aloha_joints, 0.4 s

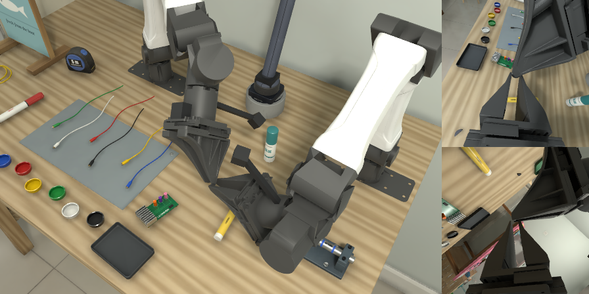R joints 56 12 99 21 113 59, 364 92 155, 71 35 -61, 1 86 51, 12. L joints 4 10 116 46 31 99, 368 108 145, 0 -86 -51, -100 0 0, 15. Camera 713 356 718, -55 -38 -74, -57 82 0
[0.075, 0.175, 2.033, 0.804, 0.541, 1.722, 0.20, 0.976, 0.209, 1.720, 0.360, 1.974, 1.024, 0.16]

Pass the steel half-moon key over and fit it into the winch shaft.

[0.075, 0.175, 2.033, 0.804, 0.542, 1.722, 0.18, 0.976, 0.214, 1.720, 0.368, 1.970, 1.025, 0.16]
